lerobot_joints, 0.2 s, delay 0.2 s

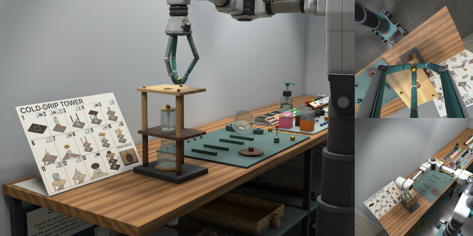R joints 87 12 -82 102 89 -98 75, 508 100 340, 0 0 -100, 97 26 0, 13, tips 0 -12 199, 11 7 199, -13 8 199. Torso joints 527. Base. Camera -186 1524 518, 43 -88 -19, -90 -44 0
{"j1.pos": 87.3, "j2.pos": 11.9, "j3.pos": -81.9, "j4.pos": 101.9, "j5.pos": 88.8, "j6.pos": -98.2, "j7.pos": 74.9, "grip.pos": 8, "thumb_x.pos": 0.0, "thumb_y.pos": -11.6, "thumb_z.pos": 199.0, "index_x.pos": 10.9, "index_y.pos": 6.7, "index_z.pos": 198.9, "middle_x.pos": -12.5, "middle_y.pos": 8.1, "middle_z.pos": 199.0, "t1.pos": 527.5, "forward.pos": 0.0, "left.pos": 0.0, "turn_left.pos": 0.0}

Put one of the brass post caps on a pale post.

{"j1.pos": 87.0, "j2.pos": 12.1, "j3.pos": -82.0, "j4.pos": 102.1, "j5.pos": 88.3, "j6.pos": -97.8, "j7.pos": 74.8, "grip.pos": 0, "thumb_x.pos": -1.0, "thumb_y.pos": 0.3, "thumb_z.pos": 195.0, "index_x.pos": -4.6, "index_y.pos": -1.4, "index_z.pos": 192.8, "middle_x.pos": 5.7, "middle_y.pos": -2.7, "middle_z.pos": 191.5, "t1.pos": 527.5, "forward.pos": 0.0, "left.pos": 0.0, "turn_left.pos": 0.0}
